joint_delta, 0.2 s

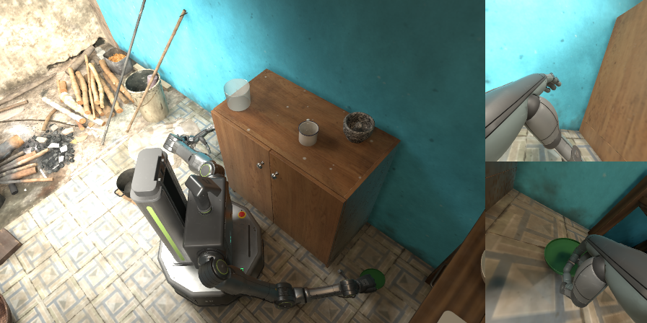R joints 41 8 55 24 -52 -19, 832 -189 27, 11 5 -99, 92 37 12, 0, tips 19 46 128, 22 61 130, 8 54 75, -12 51 67, -26 50 61. L joints -60 56 54 41 88 91, -6 783 200, 87 -37 -32, -49 -71 -52, 114, tips 18 37 133, 25 -146 133, 5 -146 133, -15 -148 130, -35 -143 106. Torso joints 19. Camera 362 -768 2018, -8 60 -80, 99 0 -10

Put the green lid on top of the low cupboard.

R500500501500499500500t503508496i502491494m500500500r500500500l501499501 Lt500500500i500500500m500500500r500500500l500500500
